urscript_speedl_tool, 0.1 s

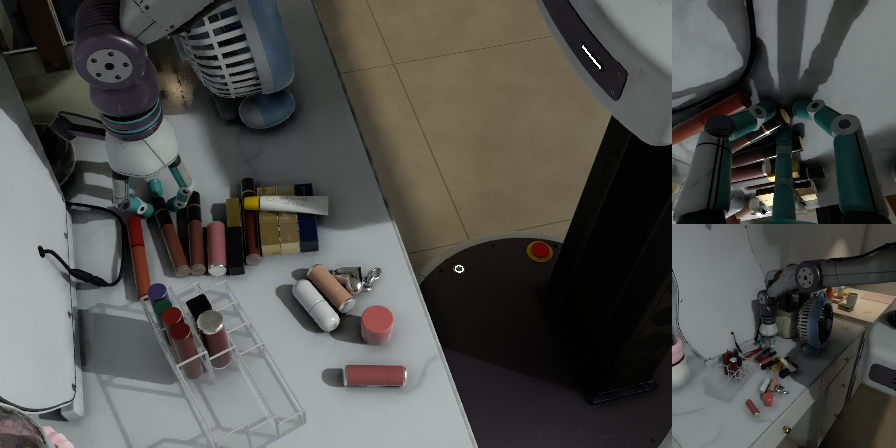R -206 711 566, 0 100 0, 68 0 73, 18, tips 0 -15 123, 14 8 123, -14 8 123. Camera 723, 0 80 60, 100 1 0

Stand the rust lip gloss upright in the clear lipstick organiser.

speedl(in_tool([-0.007, -0.004, -0.015, 0.00, 0.00, 0.00]), a=5)
rq_move(221)
set_thumb([0.000, 0.000, 0.000])
set_index([0.000, 0.000, 0.000])
set_middle([0.000, 0.000, 0.000])
